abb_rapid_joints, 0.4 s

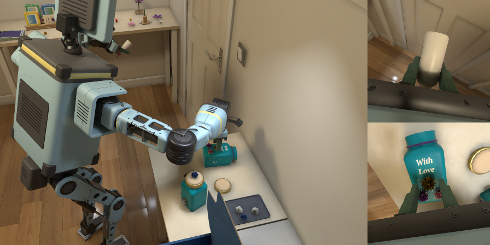R joints 94 82 -79 102 -94 83 54, 423 -504 108, -1 -1 -100, -57 -82 1, 40. L joints 55 65 -32 120 43 -57 36, 568 339 190, 79 -15 -59, -19 -98 -1, 35. Torso joints 439. Base. Camera -420 -1134 1139, 54 53 -65, 71 -70 1
T_ROB_R: MoveAbsJ [93.9,81.9,-78.8,101.6,-94.3,83.5,54.4], vmax, fine, tool0;
T_ROB_R: g_MoveTo 39.5;
T_ROB_L: MoveAbsJ [54.6,64.9,-31.6,119.7,43.4,-56.8,35.5], vmax, fine, tool0;
T_ROB_L: g_MoveTo 35.0;
Set_torso [439.3];
Set_base [0.0,0.0,0.0];

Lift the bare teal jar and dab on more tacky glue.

T_ROB_R: MoveAbsJ [94.6,82.1,-77.9,101.8,-93.9,85.0,54.4], vmax, fine, tool0;
T_ROB_L: g_MoveTo 33.1;
Set_base [0.0,0.1,0.0];
